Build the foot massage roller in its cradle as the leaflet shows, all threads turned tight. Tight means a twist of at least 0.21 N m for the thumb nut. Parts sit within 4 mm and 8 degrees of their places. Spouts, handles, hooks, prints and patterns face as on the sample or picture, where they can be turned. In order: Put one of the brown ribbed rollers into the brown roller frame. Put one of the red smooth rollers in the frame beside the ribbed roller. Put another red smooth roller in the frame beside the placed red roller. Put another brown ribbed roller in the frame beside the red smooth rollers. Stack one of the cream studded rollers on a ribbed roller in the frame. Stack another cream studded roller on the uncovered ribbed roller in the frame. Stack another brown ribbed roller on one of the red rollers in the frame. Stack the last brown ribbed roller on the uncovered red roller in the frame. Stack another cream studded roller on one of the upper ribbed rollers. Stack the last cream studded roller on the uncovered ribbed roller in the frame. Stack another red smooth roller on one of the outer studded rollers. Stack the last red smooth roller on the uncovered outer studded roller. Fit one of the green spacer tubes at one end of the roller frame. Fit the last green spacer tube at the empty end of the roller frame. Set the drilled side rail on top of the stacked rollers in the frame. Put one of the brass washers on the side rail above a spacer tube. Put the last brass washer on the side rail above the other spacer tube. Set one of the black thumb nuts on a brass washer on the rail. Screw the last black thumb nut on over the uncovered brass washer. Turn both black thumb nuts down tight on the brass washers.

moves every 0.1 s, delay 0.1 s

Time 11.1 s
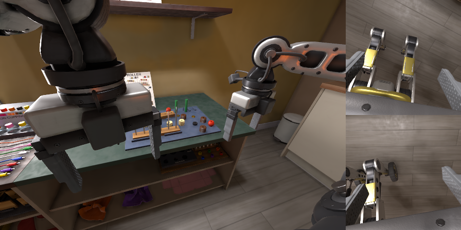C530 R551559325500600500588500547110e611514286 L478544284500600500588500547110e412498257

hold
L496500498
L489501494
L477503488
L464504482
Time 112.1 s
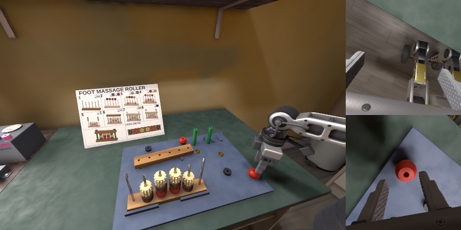C530 R581603328500600500454500411047e620537268 L407552249500600500588500547110e376525191

R499506499
R498513498
R498521498e499503503
R498526498
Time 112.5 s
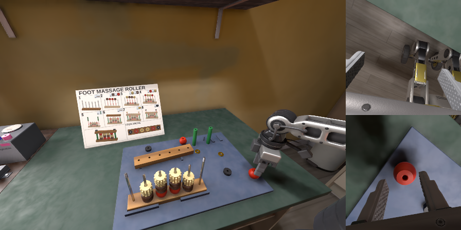C530 R580608327500600500454500411047e620537269 L407552249500600500588500547110e376525191

R499521499
R500514499
hold
hold
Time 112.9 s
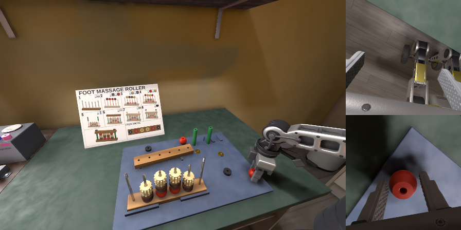C530 R580614327500600500454500411047e620537271 L407552249500600500588500547110e376525191

R500500500
hold
R500500500500500500484
hold
hold
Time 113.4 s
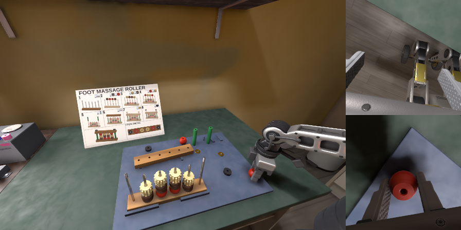C530 R580614327500600500454500411038e620537271 L407552249500600500588500547110e376525191

hold
R500499500500500500492
R499492500
R496483499
R487473497
R476465495
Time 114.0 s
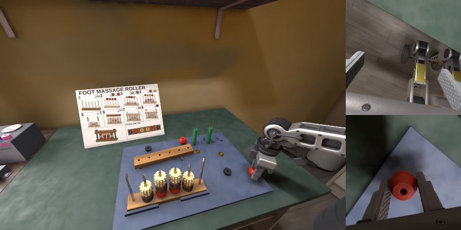C530 R579611327500600500454500411038e620537270 L407552249500600500588500547110e376525191

R466463493e496503514
R460466492e494503522
R457467492
R456467491
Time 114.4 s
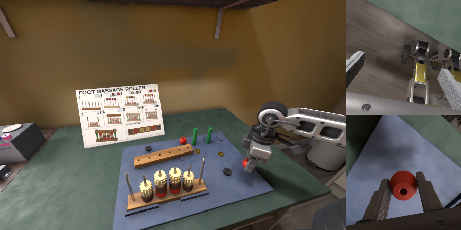C530 R566596324500600500454500411038e619538275 L407552249500600500588500547110e376525191

R456467491
R457467491
R456468491
R455470491
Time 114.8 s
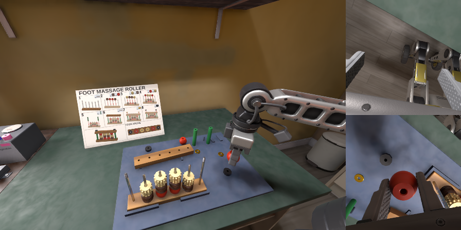C530 R545579320500600500454500411038e609533296 L407552249500600500588500547110e376525191

R453476491
R451484490
R450497490e456484537
R454508491e458487530
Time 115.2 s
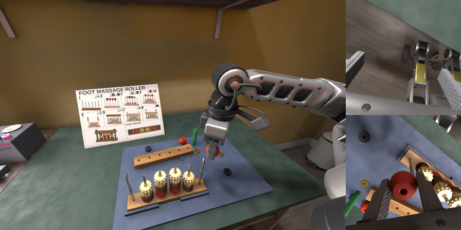C530 R526571316500600500454500411038e597528310 L407552249500600500588500547110e376525191

R469513494
R484514497
R494509499
hold
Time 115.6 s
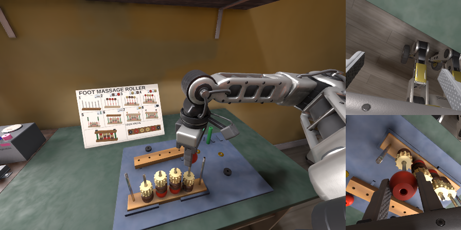C530 R512575314500600500454500411038e584525320 L407552249500600500588500547110e376525191

hold
hold
R502505500
R503511499
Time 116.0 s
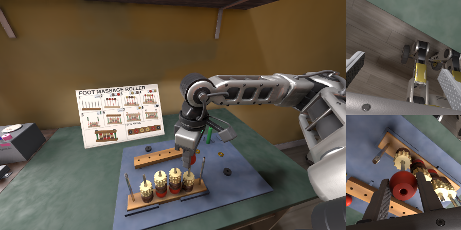C530 R512577314500600500454500411038e584526320 L407552249500600500588500547110e376525191

R502516499
R500520500
R500526500
R500529500
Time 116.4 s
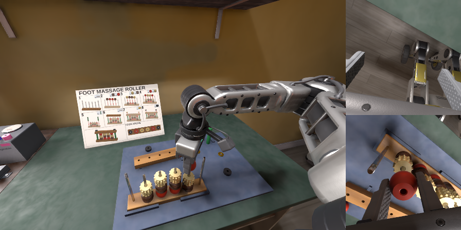C530 R512584313500600500454500411038e584528320 L407552249500600500588500547110e376525191

R500523500
R500514500
R500506500
hold
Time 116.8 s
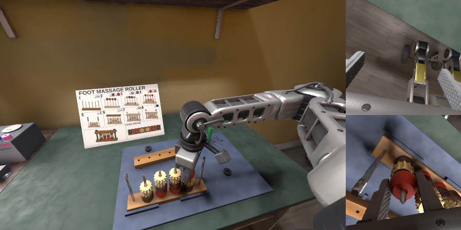C530 R512592313500600500454500411038e584532320 L407552249500600500588500547110e376525191

hold
R500500500500500500510
R500500500500500500509
hold
hold
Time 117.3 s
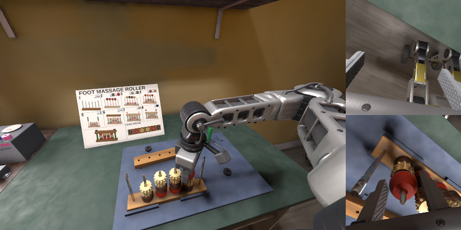C530 R512592313500600500454500411047e584532320 L407552249500600500588500547110e376525191

R500497500
R500490500
R500479503
R500468507500500499500
R500468517499500498500
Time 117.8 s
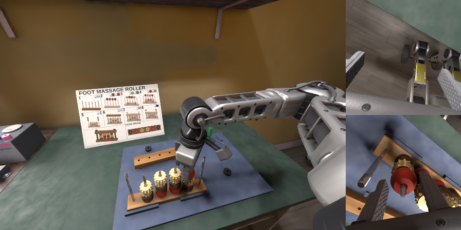C530 R512588314500600500454500411047e584531320 L407552249500600500588500547110e376525191

R500479531498500497500e494490502
R500494541498500496500e492494504
R500508545498500496500
R501517547498500496500
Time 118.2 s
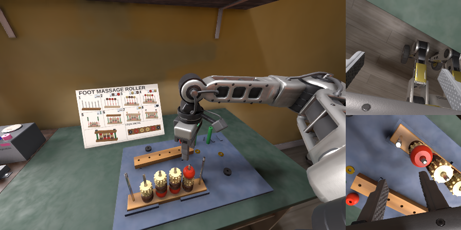C530 R513578326504600498454500411047e582527321 L407552249500600500588500547110e376525191

R501520547499500496500
R501520547499500496500
R500521547499500496500
R500521547499500496500
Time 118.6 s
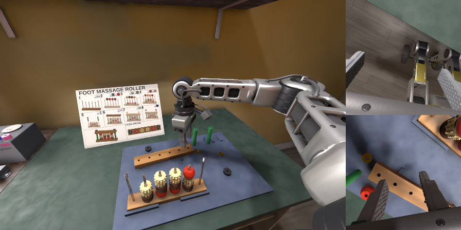C530 R513586346510599494454500411047e575529324 L407552249500600500588500547110e376525191

R500521547499499496500
R500521544499499496500
R500523540499500496500
R500522532
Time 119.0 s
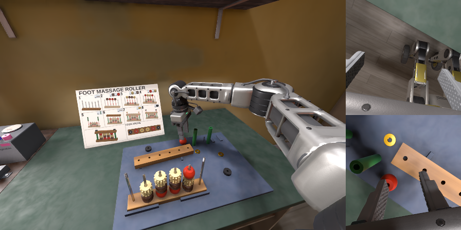C530 R513595366516598491455499411047e563533328 L407552249500600500588500547110e376525191

R500518520500500499500
R500512509
hold
hold
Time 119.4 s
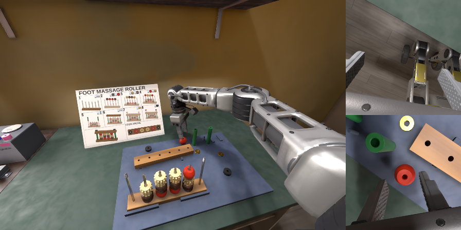C530 R514602375518598490454499411047e553537330 L407552249500600500588500547110e376525191

hold
R500506500
R500513499
R500522498
